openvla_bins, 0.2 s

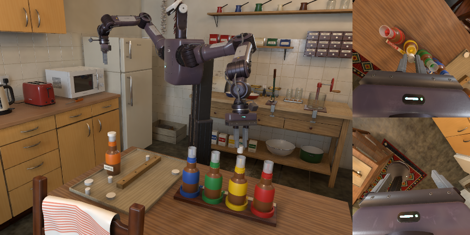R -498 -390 1739, -2 96 29, -33 -29 90, 110. L 248 103 951, 2 100 4, -99 2 -17, 21. Base. Camera 646, 3 -96 -29

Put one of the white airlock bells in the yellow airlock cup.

128 128 128 128 128 128 255 129 134 121 128 128 128 42 128 128 128
